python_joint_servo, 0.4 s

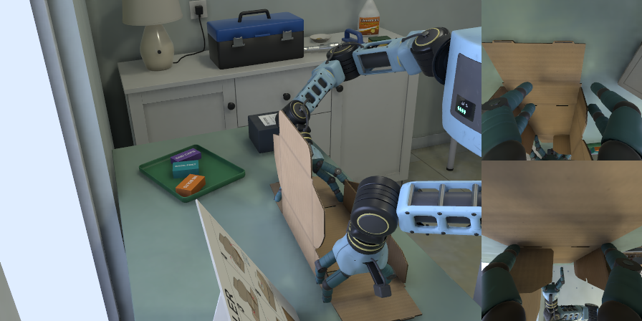R joints 56 66 -74 109 -63 49 25, 433 -120 26, 3 77 -64, -100 5 0, 112, tips 18 -68 129, 19 65 130, -19 84 120, -19 -94 113. L joints 96 52 -106 94 -70 67 32, 499 182 45, -2 -34 -94, 100 -7 0, 84, tips 19 50 131, 19 -50 131, -19 -50 131, -19 50 131. Torso joints 611. Base. Camera 841 806 661, -22 -86 -46, -96 27 -6
right.servo_j([0.975, 1.145, -1.289, 1.911, -1.107, 0.860, 0.444])
right.gripper.move(0.112)
right.move_thumb(0.018, -0.068, 0.129)
right.move_index(0.019, 0.065, 0.130)
right.move_middle(-0.019, 0.084, 0.120)
right.move_ring(-0.019, -0.094, 0.113)
left.servo_j([1.676, 0.905, -1.850, 1.643, -1.217, 1.166, 0.565])
left.gripper.move(0.084)
left.move_thumb(0.019, 0.050, 0.131)
left.move_index(0.019, -0.050, 0.131)
left.move_middle(-0.019, -0.050, 0.131)
left.move_ring(-0.019, 0.050, 0.131)
torso.move(0.611)
base.move(0.000, 0.000, 0.000)

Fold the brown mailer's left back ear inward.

right.servo_j([0.965, 1.135, -1.295, 1.898, -1.112, 0.852, 0.430])
right.move_thumb(0.019, -0.068, 0.129)
right.move_index(0.019, 0.064, 0.131)
right.move_middle(-0.019, 0.079, 0.123)
right.move_ring(-0.019, -0.090, 0.117)
left.servo_j([1.691, 0.943, -1.916, 1.907, -1.381, 1.008, 0.816])
left.move_thumb(0.019, 0.049, 0.131)
left.move_index(0.019, -0.049, 0.131)
torso.move(0.613)
